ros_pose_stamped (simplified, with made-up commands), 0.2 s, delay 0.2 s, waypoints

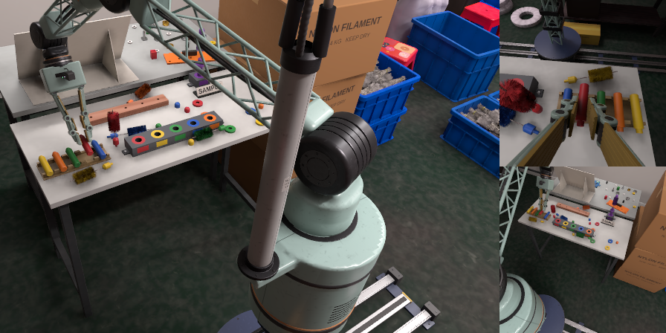R 814 306 845, -53 -1 -85, 4 100 -4, 20. Base. Camera -435 635 1858, 56 -49 -67, -57 -81 11
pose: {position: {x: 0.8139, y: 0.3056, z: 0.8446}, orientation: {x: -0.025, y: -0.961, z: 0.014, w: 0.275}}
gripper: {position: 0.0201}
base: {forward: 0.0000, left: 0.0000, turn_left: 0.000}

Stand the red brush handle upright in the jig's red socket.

pose: {position: {x: 0.8064, y: 0.3005, z: 0.8648}, orientation: {x: -0.057, y: -0.975, z: 0.054, w: 0.207}}
gripper: {position: 0.0137}
base: {forward: 0.0000, left: -0.0004, turn_left: 0.000}
